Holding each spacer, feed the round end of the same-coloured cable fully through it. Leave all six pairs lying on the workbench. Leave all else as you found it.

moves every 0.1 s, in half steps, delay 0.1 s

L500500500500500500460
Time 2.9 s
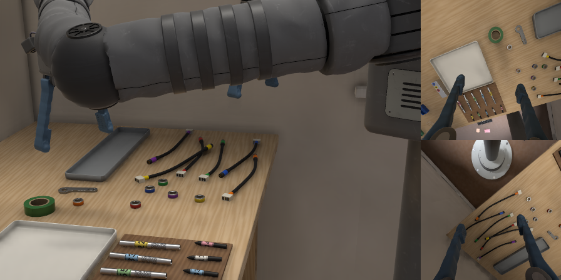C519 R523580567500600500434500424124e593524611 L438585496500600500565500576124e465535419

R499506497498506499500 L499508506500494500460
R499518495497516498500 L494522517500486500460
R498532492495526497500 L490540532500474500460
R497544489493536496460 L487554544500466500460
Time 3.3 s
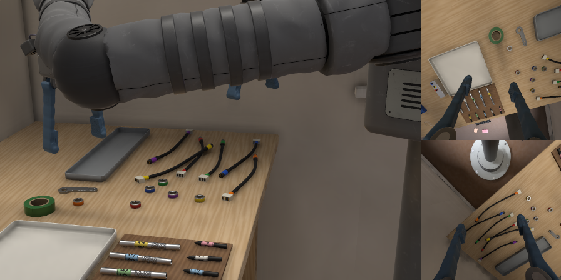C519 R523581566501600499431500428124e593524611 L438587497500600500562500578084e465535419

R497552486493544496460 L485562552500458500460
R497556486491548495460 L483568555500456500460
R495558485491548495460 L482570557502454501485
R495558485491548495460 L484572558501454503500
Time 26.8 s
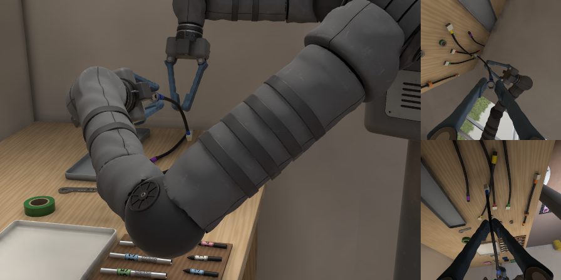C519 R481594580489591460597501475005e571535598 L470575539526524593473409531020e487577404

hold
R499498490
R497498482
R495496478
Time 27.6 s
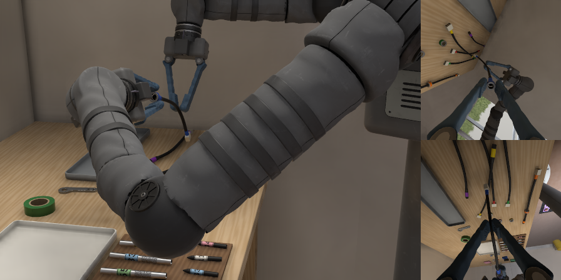C519 R480593576489591460597501475005e571535597 L470575539526524593473409531020e487577404

R497498489
hold
hold
hold
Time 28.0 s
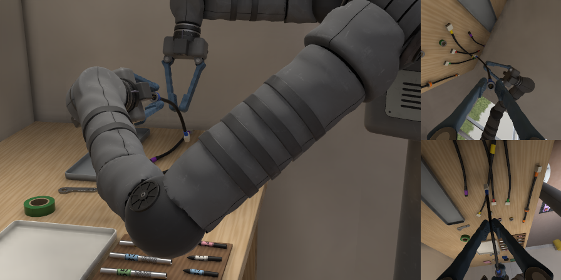C519 R480593575489591460597501475005e570535597 L470575539526524593473409531020e487577404

hold
R498494485
R493490470
R489486453
R487484445
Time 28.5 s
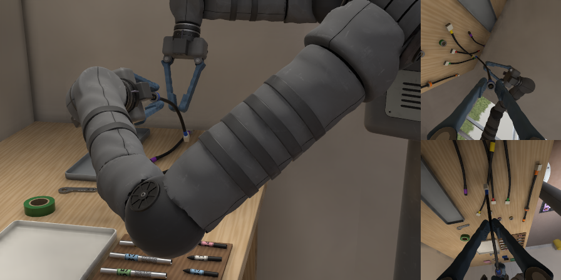C519 R479592573489591460597501475005e570535597 L470575539526524593473409531020e487577404

R485482440
R486480435
R486478431
R485476432 L500500500500500500538
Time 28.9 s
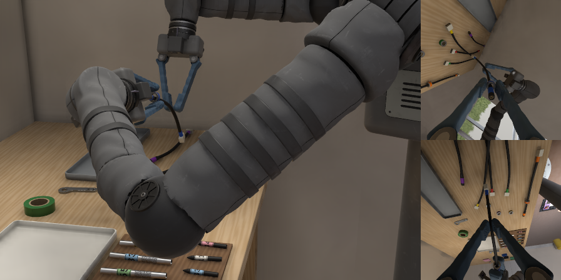C519 R477590564489591460597501475005e567534595 L470575539526524593473409531020e487577404

R486478438
R489482449 L501500503
R494488468
hold
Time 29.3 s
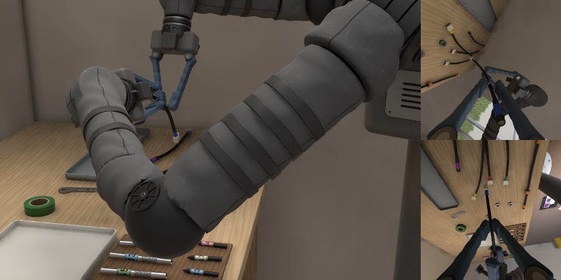C519 R475586554489591461597501475005e564533592 L470575539526524593473409531020e487577404

hold
R499500497
hold
hold
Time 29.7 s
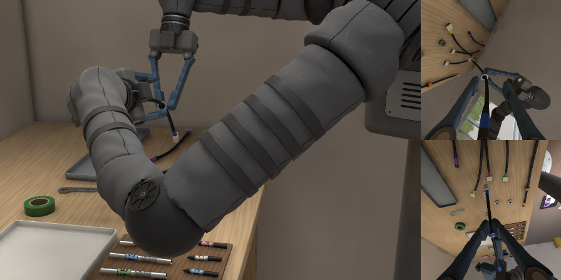C519 R474585552489591460597501475005e564533591 L470575540526524593473409531059e487577405

hold
hold
hold
hold
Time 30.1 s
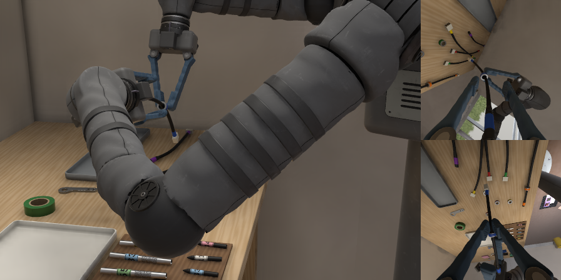C519 R474586551489591460597501475005e563533591 L470575540526524593473409531059e487577405

R505504519 L495494474
R510510541 L487486448
R518518567 L482480421
R527524582 L482478414499500502500
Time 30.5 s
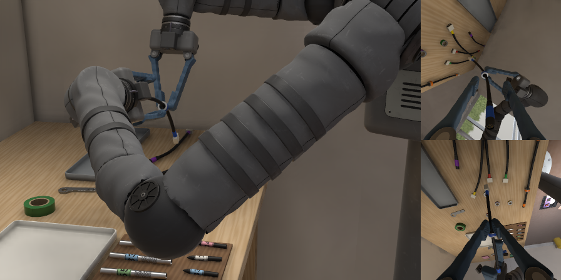C519 R475586554489591460597501475005e564533592 L469575536526524593473409531059e487576402

R555528587503500499500 L485496432487504506500
R585528584 L490514459473508509500
R609530578504502498500 L494534487462512512500
R624530573504502498500 L496546502456512515476
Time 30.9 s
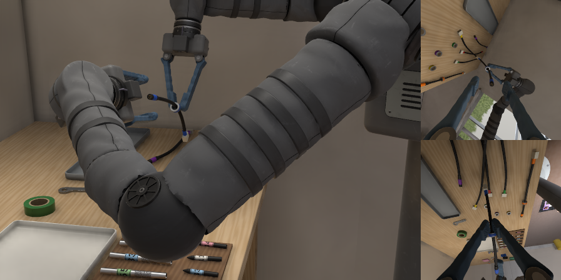C519 R482590567489591461597501475005e573535599 L466573525527530592476410537059e486570393

R629534569 L497554512452512518500
R627540568502500497500 L498554515452512518500e455464566
R610564557503502495500 L497554517452512518500
R587592546505502496500 L497552517451512519500
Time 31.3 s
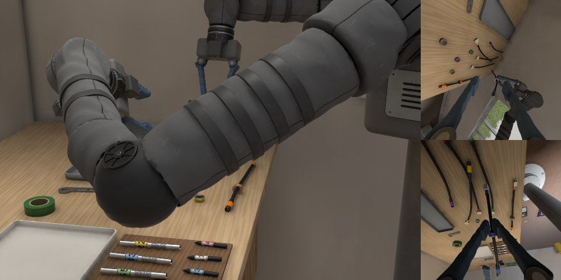C519 R502596578489592463597502474005e592537609 L466581526529553579486420559058e479563399

R561610530513502494500 L497552517452512522500
R539610517521500492500 L497552517452514522500
R521590508534500490500 L497554517453514523500
R508570498542500488500 L497554517455512524500
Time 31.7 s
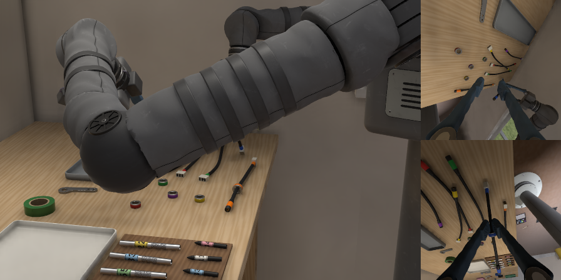C519 R514611584491595469596500473005e602543611 L466590529527575560499437578035e473558412

R502550497548500487500 L496554519454512526500
R499542495549500488500 L496556519454512526500
R499538495550500486500 L495558520454512526500
R497536493549500488500 L495562523456512527500
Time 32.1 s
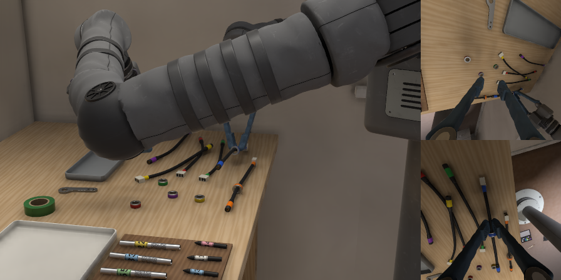C519 R515621584498600492596499473005e596543609 L465598532520590538512459591035e470553427

R497530493544500489500 L496566526456512527500
R498524496536500491500 L495570527457512528500
R499516497527500493500 L498568527464512525500
R498510499519500495512 L497560524471510520500
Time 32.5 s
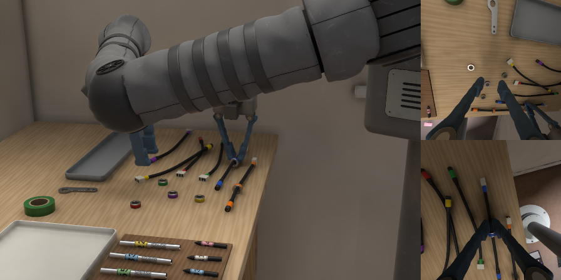C519 R514626583505598517596500473005e585542605 L465609536509599513522485596035e470550445

R498506499 L498542515483506513500
R500506500
hold
L499502502499500502500
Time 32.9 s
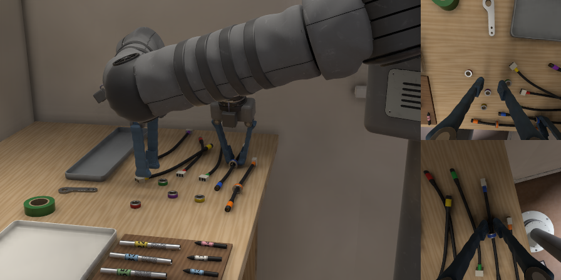C519 R514628583507597525596500473018e581541603 L464617539500600501527499596035e473550456

hold
hold
hold
hold
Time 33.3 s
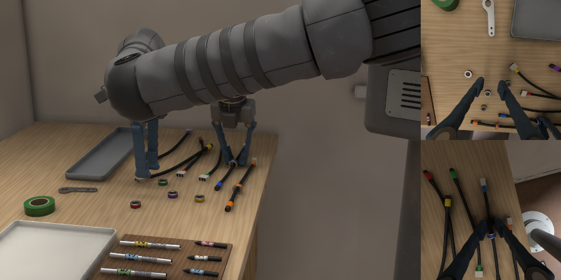C519 R514628583507597525596500473018e581541603 L464617539500600500527500596035e474550456

hold
R500476500
R498454499498500499504
R489436503489496503500
R479434504481492505500
R468444506471488508500
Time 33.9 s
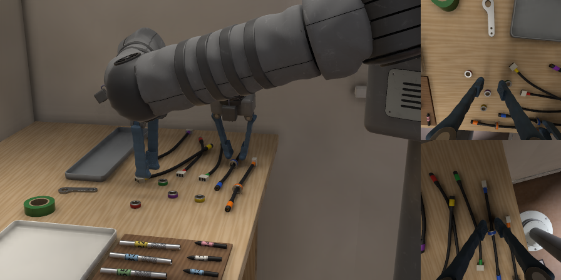C519 R514623583506597524596500473018e582538604 L464617539500600500527500596035e474550456

R464460506466486510500
R464472506466486510500
R471480506470482507500
R479488504478458505500
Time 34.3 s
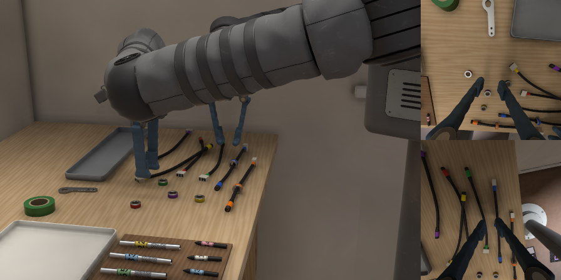C519 R509615584501600508598501480022e586537606 L464617539500600500527500596035e474550456

R489494503489430503500
R495498501498398503500
R497498501501376503500
R500500500502362504500
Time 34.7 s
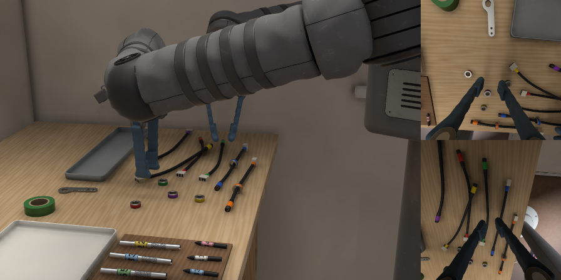C519 R506614584498600498599502512022e587536607 L464617539500600500527500596035e474550456

R500498500502356504500
R500500500502352504500
R500500500503352502500
R500500500503352502500
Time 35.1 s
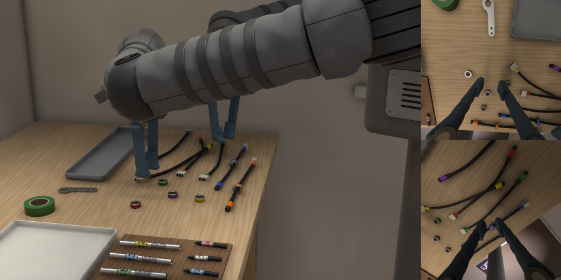C519 R506614584498600498562503578022e586531607 L464617539500600500527500596035e474550456

R500500500503352502500
R500500500503352502500
R500500500502352504500
R500500500502352504500
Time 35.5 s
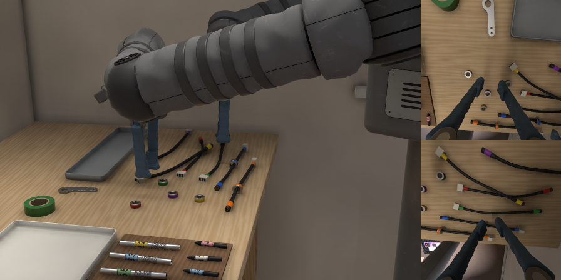C519 R506614584498600499486501599022e585526607 L464617539500600500527500596035e474550456

R500500500503354502500
R500500500503364502500
R500500500502382501500 L503500502
R497506501492418505500 L511500516
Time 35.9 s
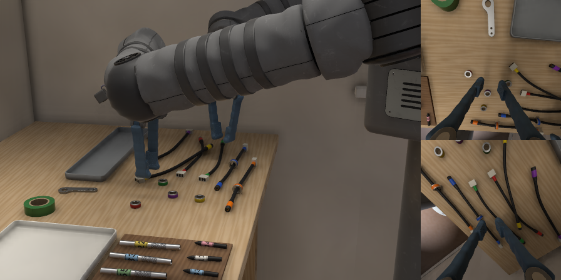C519 R506614584498600499419499559022e584523607 L464617539500600500527500596035e474550456

R491512499482450506500 L521500534
R488520500473472507500 L531504554
R487524499468482506500 L538508565
R488522497469486505500 L535510561
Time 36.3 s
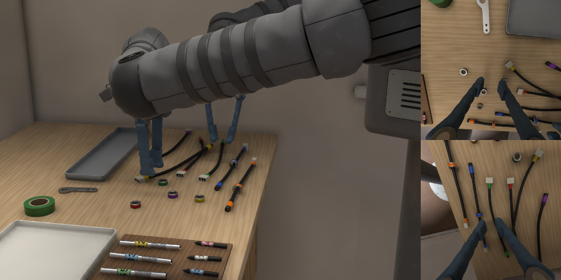C519 R505615584497600491403499525022e585524607 L467617543500600500527500596035e475550460

R489518498475490506500 L530512551
R493518500484494504500 L515518530
R497524501 L502522515
R499520502 L497520505
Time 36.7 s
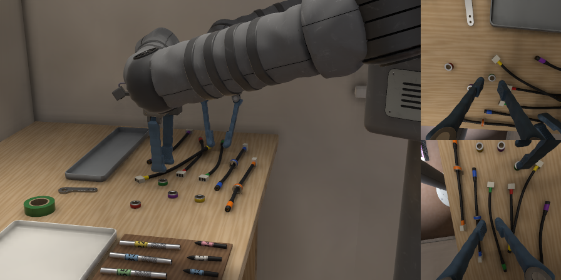C519 R503619584495597476402500518022e585530607 L472619552500600500527500596035e479551469

L496512502
hold
hold
hold
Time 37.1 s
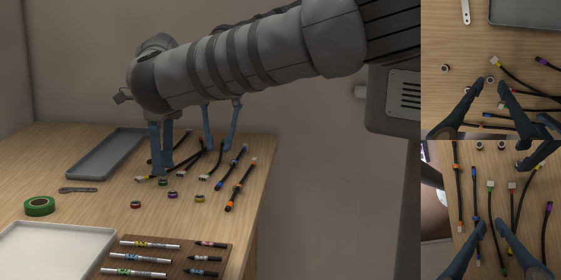C519 R503621584495596474402500518022e585531607 L471621553500600500527500596035e480552470

hold
R500518496 L500518500
R500534493 L498536499
R500548493 L498548499
R498546496 L498546499
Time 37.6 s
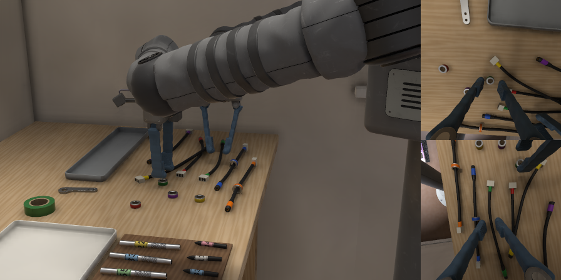C519 R503623584495597474402500518022e585533607 L471624553500600500527500596035e481553470

R499534497 L498532499
R498518499500500500478 L500518500500500500466
R500510500 L500508500
L500508500
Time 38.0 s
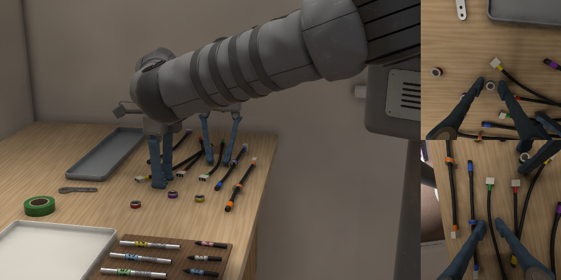C519 R503629583495597474402500518022e584536605 L471629552500600500527500596035e482556470

hold
R500508500
hold
hold
